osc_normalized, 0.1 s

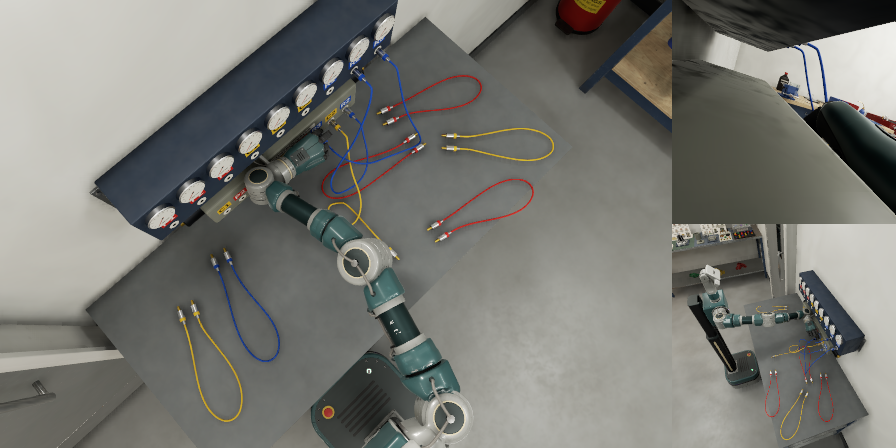R 716 -437 175, 19 -66 -72, -29 -74 60, 12, tips 7 30 124, 25 54 127, 7 60 127, -10 43 56, -22 42 51. Base. Camera 323 -124 1322, 16 -15 -97, -69 -72 0

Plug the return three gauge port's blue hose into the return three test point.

[-0.007, -0.001, 0.001, -0.009, -0.007, 0.013, 0.60, 0.007, -0.027, 0.000, 0.005, 0.040, 0.006, 0.002, 0.032, -0.005, 0.001, -0.008, 0.009, -0.003, -0.006, 0.006, 0.000, 0.000, 0.000]
